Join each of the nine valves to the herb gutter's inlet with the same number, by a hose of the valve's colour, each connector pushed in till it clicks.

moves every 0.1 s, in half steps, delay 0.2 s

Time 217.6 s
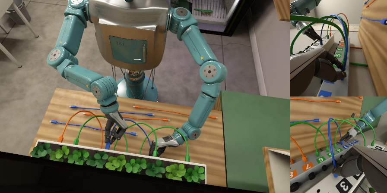C564 R475668285458556428586550489000t516540625i516556627m507545563e422647361 L521709273458556428586550489000t520462625i527447626m506455563e581647352

R484504465 L494500472498498500500e484502495
hold
hold
Li491517493
hold
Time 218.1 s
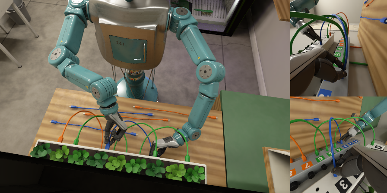C564 R475668283459556428586550490000t517539625i517556627m507545563e424646361 L521709272459556428586550490000t522462624i529447626m506454563e577645350

L492494474
L492488474
hold
hold
L495496476
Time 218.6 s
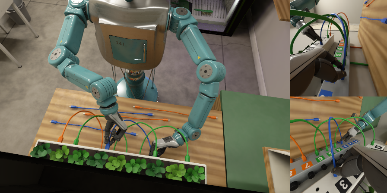C564 R475668283459556428586550490000t517539625i517556627m507545563e424646361 L521708272459556428586550490000t521461624i525445627m506454563e577644350

Lt496484495i495517493
Lt496486496i495515494m500501501
Lt496487496i495514494m500501502
Lt497486495i498516494
L496496474496498500500t497484494i500517493
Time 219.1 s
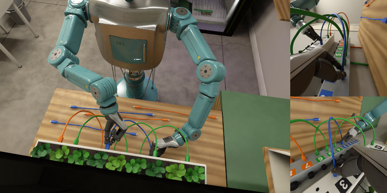C564 R475668283459556428586550490000t517539625i517556627m507545563e423646361 L521708272459556428586550490000t520462625i520445627m506455563e577644350

L498496472494496498500
L498496468492496496500t498481493i502518492
L498496466492496496500i502519492m500500499e498510500
L500496464t498484495i502516494e500516500
L502496462t497489497i502510497m500500501
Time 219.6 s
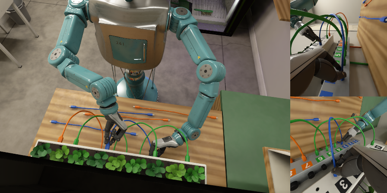C564 R475668283459556428586550490000t517539625i517556627m507545563e424646361 L520708272460555427587547488000t519463625i516445626m506455564e577644350

Lt496490497i501509497m500500502
Lm500501503
hold
L502496468m500501503
L503500480
L502504494e521510509
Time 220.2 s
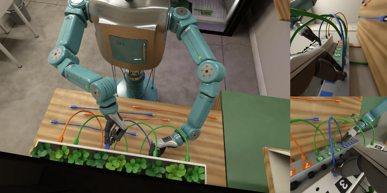C564 R475668283459556428586550490000t517539625i517556627m507545563e424646361 L520708272460555427587547488000t520464625i517445626m506456566e578646351

L502508504498500502500e525512513
L503508510e523510511
L500508508t499487496i502511496
Lt501486496i502512496m500499499
Li502513495m500499498
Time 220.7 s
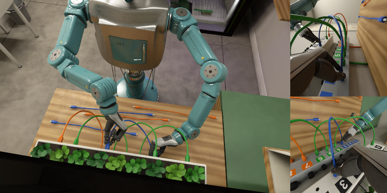C564 R475668283459556429586550490000t518539625i517556627m507545563e423646361 L520709274460554426587548488000t515463625i516445626m506457569e583647353

Lt502485495i503514495
Lt502484494i503516494m500500498
L500508502
L500510502t502482493i502518493m500500498
L500510502e508508506
Lt503480493i503519492m500499498
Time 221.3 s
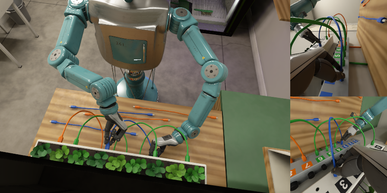C564 R475668283459556429586550490000t518539625i517556627m507545563e423646361 L521709274460553425587548488000t514462625i517446626m506456566e583647353

hold
hold
R487508479t499519493i502481493 L500506502500500500500t503483493i502516493
R491506485t499508496i501491496m500499504 Lt502493497i499506497m500501504
R493504490t498496498i500502498m500499506 L500506504500500500500t502503499i499495499m500500506
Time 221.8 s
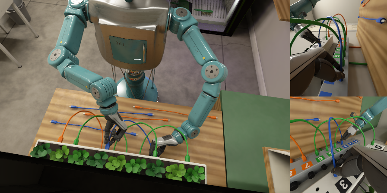C564 R475668283459556428586550490000t518539625i517556627m507545563e423646361 L521710274460553425587548488000t514461625i518447626m506455564e583649353

R496502494t498493499i499507499m499499510 L500504506t501507500i498491500m500502508
R500498502t498492499i499508499 L502502506498500500500t502508500i498491500m500501507
R505496510t498493500i499507500 L504496504i498493500m500500502
R511488513t499497500m500500502 L506490506498500502500t500502500i499498500m500500502
R515482515t500500501i500501500m500500501 L513482509500500502500
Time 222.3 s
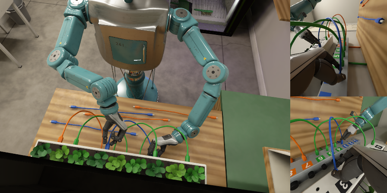C564 R475668284458556428586550489006t515532624i515562625m506543573e423646361 L521710274460552425587548487006t515468624i516438626m506457573e585649354

R516482527t500501500i500499500 L527484516504500502500
R512488537498500500500 L539494522508502504500m500500501e535494522
R506494536 L537516524
R502496530500502500500 L529538522504502502500
R502498528 L523550523
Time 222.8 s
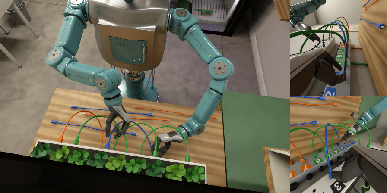C564 R478664290458555428586550488007t515531624i515563625m506543574e422645361 L527707278459554426586550488007t515469624i516437626m506457574e590646357

R502498530 L522550527
R504498536 L520544539
R505498544 L519534549
R505498554e484498503 L516520561
R503498558 L512508567e549504545
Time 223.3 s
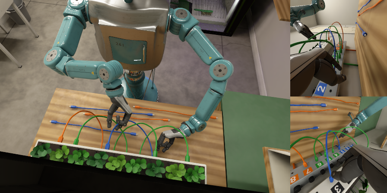C564 R479663299457555428586550487007t515531624i515563625m506543574e419646361 L533719287458554427586550488007t515469624i516437626m507457574e594652361

R504498560 L512502569e549504547
R506500560 L512502569
R505498558e494496500 L512502569
R503498558e488478501 L512502569500500500500
R499502558500502500500e484468501 L510502570502496500500e537502554
